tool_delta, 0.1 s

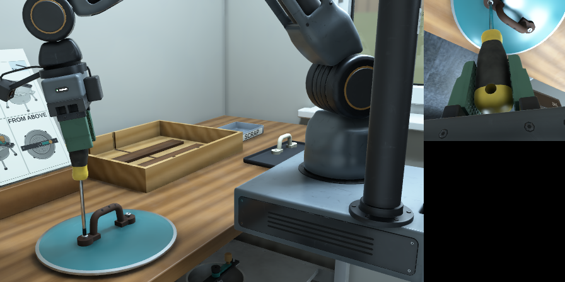R -210 168 673, 14 99 3, -15 -1 99, 32. Base. Camera 368, 0 25 97, 100 1 0

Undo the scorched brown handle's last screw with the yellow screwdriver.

R501504503490500447490
